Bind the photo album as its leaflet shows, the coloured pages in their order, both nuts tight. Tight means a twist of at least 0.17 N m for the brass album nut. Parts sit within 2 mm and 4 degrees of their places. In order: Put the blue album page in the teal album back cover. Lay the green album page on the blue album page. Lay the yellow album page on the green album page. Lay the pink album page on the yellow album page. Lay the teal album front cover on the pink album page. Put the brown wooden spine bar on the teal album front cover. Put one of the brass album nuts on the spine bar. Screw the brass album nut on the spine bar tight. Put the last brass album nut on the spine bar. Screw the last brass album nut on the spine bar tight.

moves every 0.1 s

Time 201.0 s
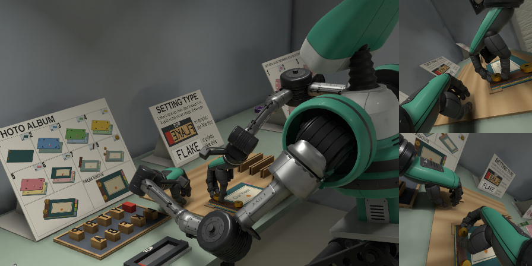C517 R513673650499600502457498590020t515529624i524564626m506565625r489543556l478542551e572606695 L490677657533586540473549417012t515466624i521439626m504439625r488439622l472436609e513654553

R500501502499453500500t500497500i500502500m500503500
R501500502499442500500t500494500i500506500m500504500r500498503l500499501e538482535
R501500502500438500500i500505500m500502500r501498504l501497503
R501500501500439500500t500497500r500498507l501498505e542486529
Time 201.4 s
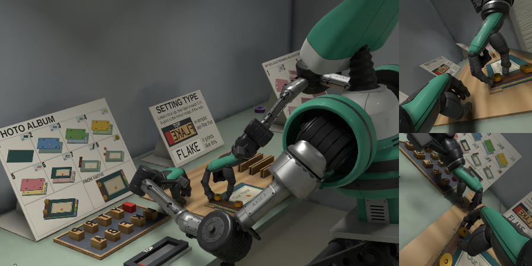C517 R514673651499600501408499538030t515524624i524570626m506569625r490541559l478540553e585599708 L490677657533586540473549417012t515466624i521439626m504439625r488439622l472436609e513655553

R500500501499441500500i499500500r500499505l501499503 Lt498517503
R500500502499447500500r500500504l500500502e523475510
R499500502499458501500r500500502l500500502
R497498502499467501500r500500502
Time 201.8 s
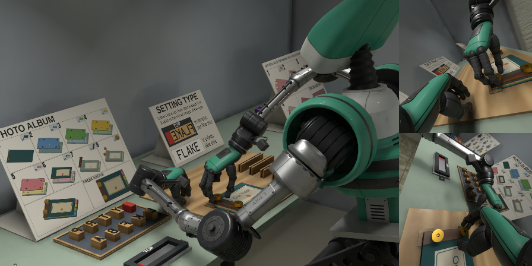C517 R514673651499600501408499461031t515523624i523570626m506569625r490540564l478539557e595591713 L490677657533586540473549417012t515466624i521439626m504439625r488439622l472436609e513654553

R498500502499471500500r500500502
R497500503499471500500l501500502e502509503
R498501502499469500500e505537508
R499501502499466500500e504553507
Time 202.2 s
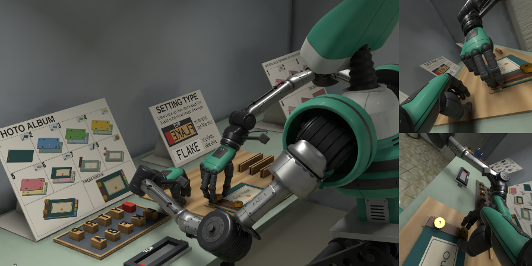C517 R514673651499600499432499427031t515523624i523570626m506569625r490540566l479539559e595595713 L490677657533586540473549417012t515466624i521439626m504439625r488439622l472436609e513654553

R499500502500464500500e499554501
R499501502500459500500e488548491 Lt497517502
R499502501500449500500
R498501501500441500500
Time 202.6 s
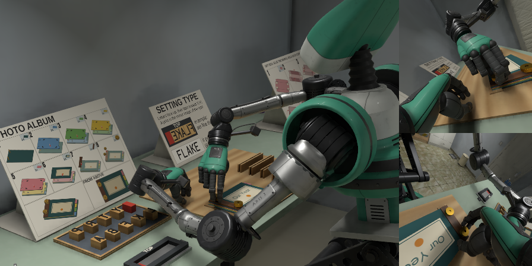C517 R514673652500600498488498401031t515523624i523570626m506569625r490540566l479539559e591614711 L490677657533586539473549417012t515467624i521439626m504439625r488439622l472436609e513654553

R497501500500438500500
R497500499501438500500m501500500e450498457
R498501499501438500500e452489453
R498500500502437500500
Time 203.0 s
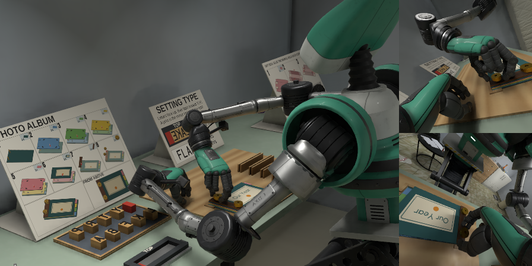C517 R513673652500600497568498427031t515523624i523570626m507569625r490540566l479539559e573614695 L490677657533586539473549417012t515466624i521439626m504439625r488439622l472436609e513654553

R497500500502437500500
R498499500502451500500
R498499501502474500500
hold
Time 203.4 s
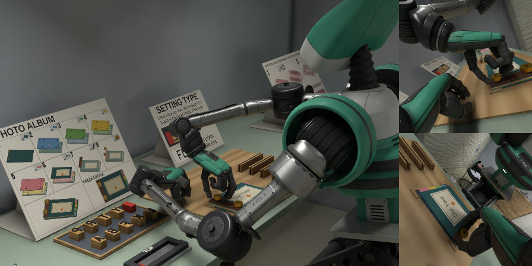C517 R513673651501600498596498474031t515523624i523570626m507569625r490540566l479539559e564612681 L490677657533586540473549417012t515466624i521439626m504439625r488439622l472436609e513654553

R499501502502499500500
hold
hold
R498500500500501500500t500503500i500496500m500498500
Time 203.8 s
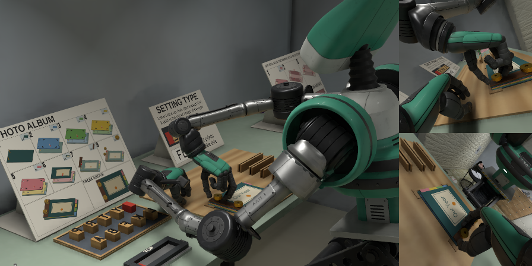C517 R513673652501600500596499474031t515523624i523569626m507569625r490540566l479539559e564612681 L490677657533586540473549417012t515466624i521439626m504439625r488439622l472436609e513654553

R498500500500503500500t500505500i500494500m500495500
R499500501500507500500i500494499
R499500501500514500500t500504500i500496499m500495500
R499501501500531500500t500504500i500497500m499500500e512503521
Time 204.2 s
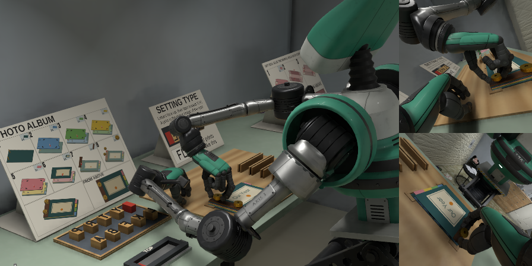C517 R513673651501600500593499464021t515528624i523564625m507566625r490540566l479539559e564613682 L490677657533586540473549417012t515466624i521439626m504439625r488439622l472436609e513654553

R500501502500547500500t501505499i500497500m499497499r500500499
R500501503500555500500t502513496i499492498m499493497r500500497l500500498 Lt498517503
R500500502499557500500t502517494i498490496m500490496e538507544
R500500501499558500500t502514496r500500497l501500497
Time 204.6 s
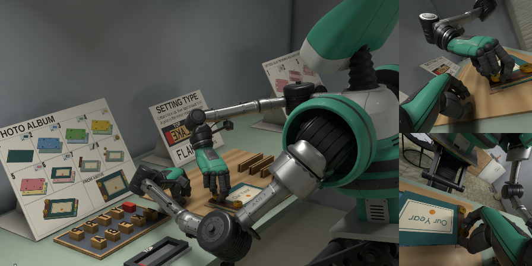C517 R513673652501600500539499408017t515532624i524562625m506565625r490540564l479539557e575616697 L490677657533586540473549417012t515466624i521439626m504439625r488439622l472436609e513654553

R500499501499558501500t501514496i498490497m500490497r500500497e546498541
R500499500499558501500r500500497l501501497
R500499501499557501500r500500497e541489529
R499499501499552501500t501513496i499491498m500491497r500500497l500500498
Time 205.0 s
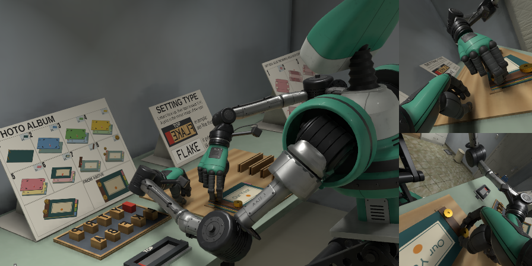C517 R514673651500600500462500408017t515531624i524562625m506564625r490540560l479540554e592614711 L490677657533586540473549417012t515466624i521439626m504439625r488439622l472436609e513654553

R499499501499547501500t501512497i499492498m500493498l500500498
R499499500499543501500t501509497i499493498m500494498r500501497l500500498
R500500500500541500500t501508498i499494498l500501498e511491506
R500500500500539500500t501507498i499495498m500495498e508506503
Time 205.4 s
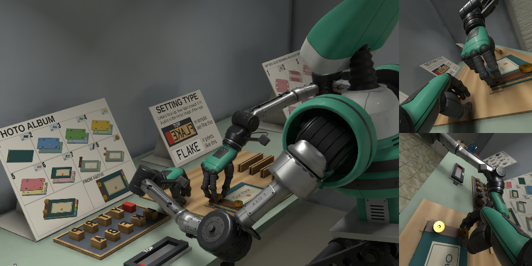C517 R514673651500600500416499445017t514531624i524561625m507565626r490541557l479540552e599608716 L490677657533586540473549417012t515466624i521439626m504439625r488439622l472436609e513654553

R500500500500542500500t501506499i499496499r499501499l500501499
R499500499500547500500l500501500
R499500499500551500500r500502499
R499500499500555500500t502505498m499496498r500501500 Lt497518503
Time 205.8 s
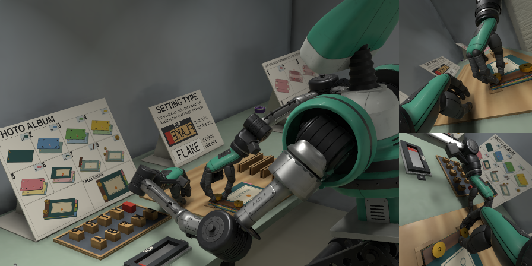C517 R514673651499600499400499508018t514530624i524562626m507565626r490542556l478541551e597614714 L490677657533586540473549417012t515466624i521439626m504439625r488439622l472436609e513654553

R499500500501557500500t502505499i499497499e462514475
R498500499501558500500t502504499r500500501l500500501 Lt497518502
R498500500501558499500t501506498i499496498m500495498e457515463
R499500499501558499500t501509498i499495499e458506461
